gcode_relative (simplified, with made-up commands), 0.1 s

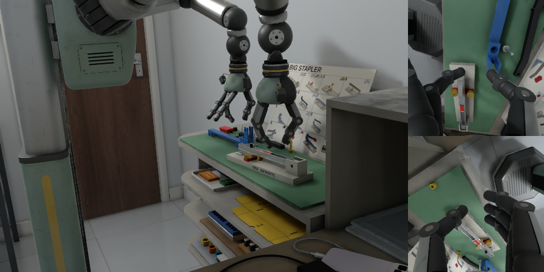R 425 -265 944, -1 0 -100, -97 23 1, 26, tips 0 -23 145, 23 21 147, 0 21 147, -23 21 147. L 474 138 915, -4 0 -100, 97 26 -4, 34, tips 0 26 145, 23 -101 131, 0 -25 146, -23 -102 130. Base. Camera 30 -1125 1203, 24 94 -25, 96 -26 -6

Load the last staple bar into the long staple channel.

T1 G91 G1 X0.0 Y0.0 Z0.0 A0.0 B0.0 C0.0 S25.5
T2 G91 G1 X3.3 Y23.1 Z-1.8 A0.0 B0.0 C0.0 S34.4
T2 M100 (index) 0.0 -1.0 -0.8
